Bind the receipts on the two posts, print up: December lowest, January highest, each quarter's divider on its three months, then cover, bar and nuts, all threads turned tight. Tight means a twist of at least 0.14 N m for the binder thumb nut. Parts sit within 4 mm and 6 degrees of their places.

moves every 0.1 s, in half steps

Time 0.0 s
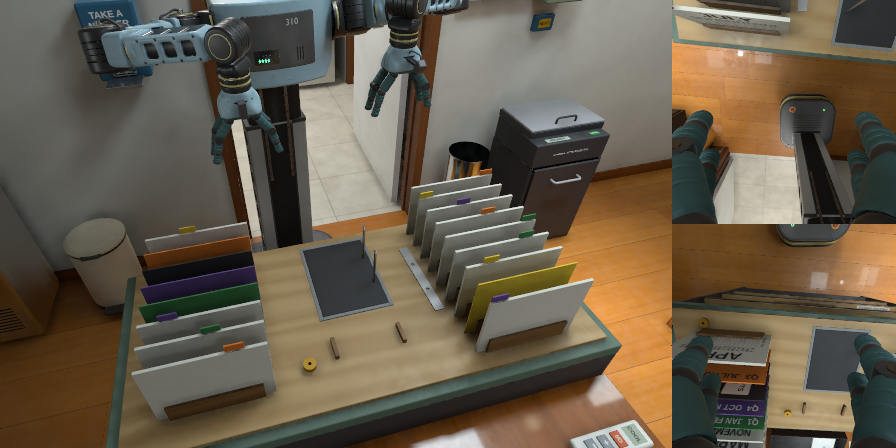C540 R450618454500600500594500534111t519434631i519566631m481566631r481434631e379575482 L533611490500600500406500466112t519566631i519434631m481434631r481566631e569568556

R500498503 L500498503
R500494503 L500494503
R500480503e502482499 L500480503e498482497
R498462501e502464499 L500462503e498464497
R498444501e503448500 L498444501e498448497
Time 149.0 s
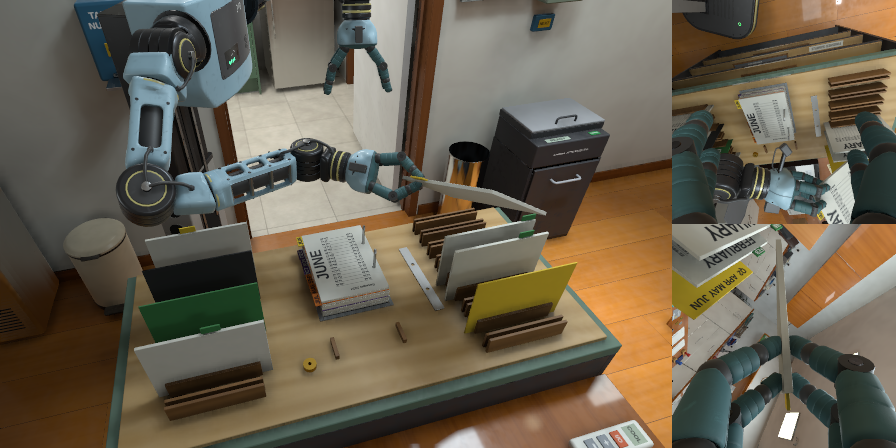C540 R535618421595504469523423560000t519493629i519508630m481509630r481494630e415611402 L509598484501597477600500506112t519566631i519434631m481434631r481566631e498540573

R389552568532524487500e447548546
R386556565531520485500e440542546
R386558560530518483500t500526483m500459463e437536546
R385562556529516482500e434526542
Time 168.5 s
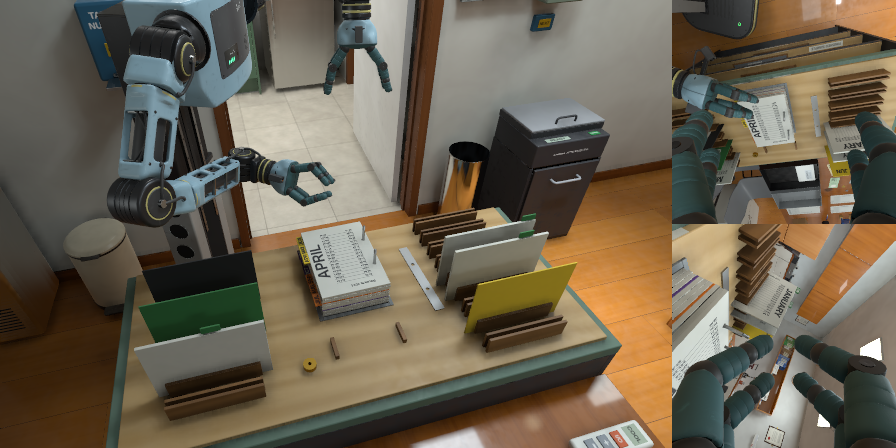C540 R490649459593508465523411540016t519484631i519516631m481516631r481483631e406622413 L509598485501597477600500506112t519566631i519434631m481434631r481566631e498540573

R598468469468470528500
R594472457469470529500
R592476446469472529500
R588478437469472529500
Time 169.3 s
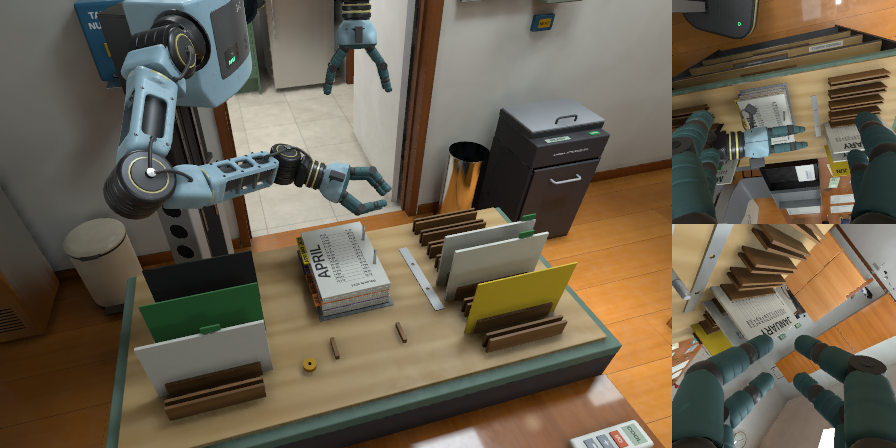C540 R521642441594532489529442576016t519484631i519516631m481516631r481483631e417600396 L509598484501597477600500506112t519566631i519434631m481434631r481566631e498540573

R563484413473472532500
R558486409472472533500
R551488407473470532500
R544490404472470530500
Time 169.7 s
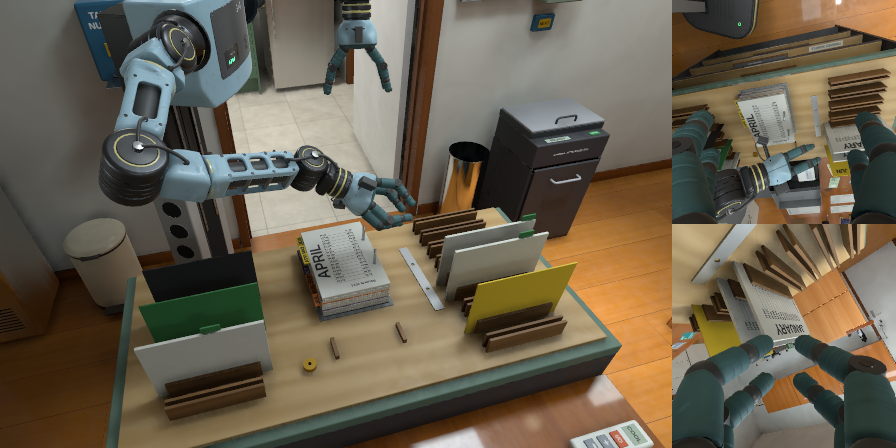C540 R532641424587550499523462590016t519484631i519516631m481516631r481483631e420589392 L509598484501597477600500506112t519566631i519434631m481434631r481566631e498540573

R539492403474470529500
R535496401473468527500
R532500401473466524500
R529506400474464522500
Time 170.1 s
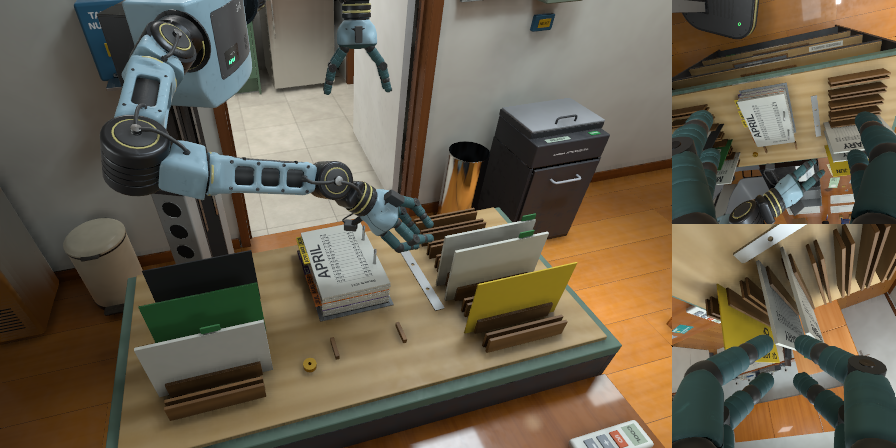C540 R538641408578562505510479597016t519484631i519516631m481516631r481483631e423583391 L509598484501597477600500506112t519566631i519434631m481434631r481566631e498540573

R526512400473462517500
R526518400473460514500
R529522403475458510500
R531526409479458505500
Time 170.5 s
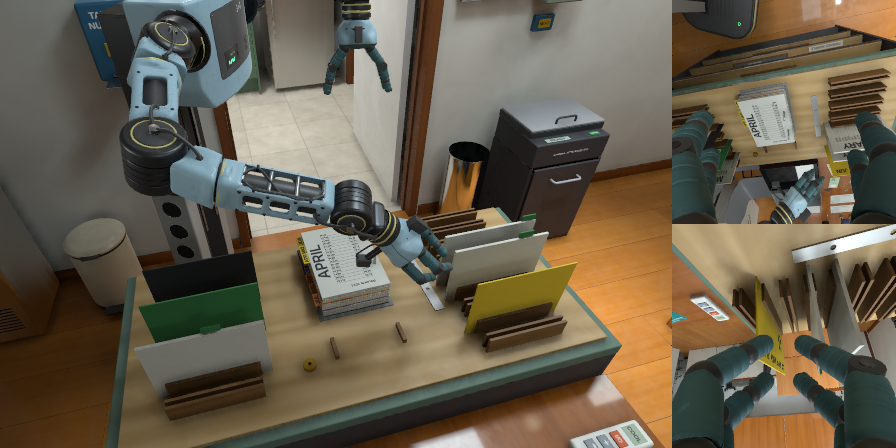C540 R543645390570570512489493599016t519484631i519516631m481516631r481483631e430584392 L509598484501597477600500506112t519566631i519434631m481434631r481566631e498540573

R528524426483464500500
R521522448489474498500
R512514472492484499500
R503506490
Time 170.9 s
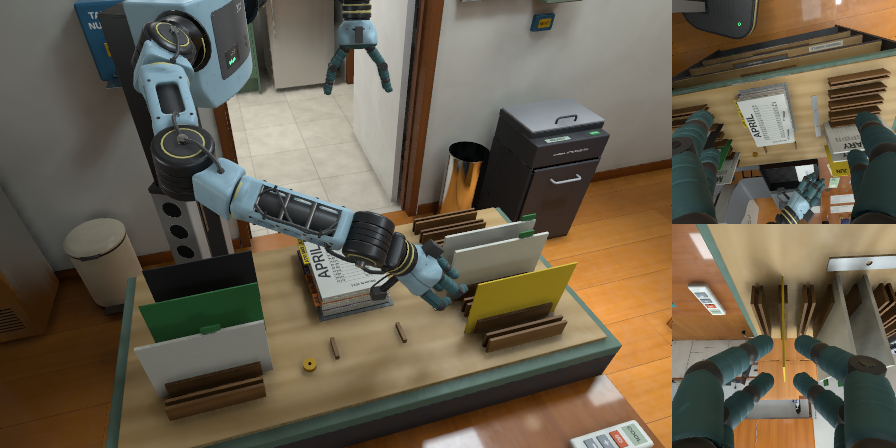C540 R547648382569570519475499597016t519484631i519516631m481516631r481483631e439589396 L509598484501597477600500506112t519566631i519434631m481434631r481566631e498540573

R497500500497498500500
hold
hold
hold
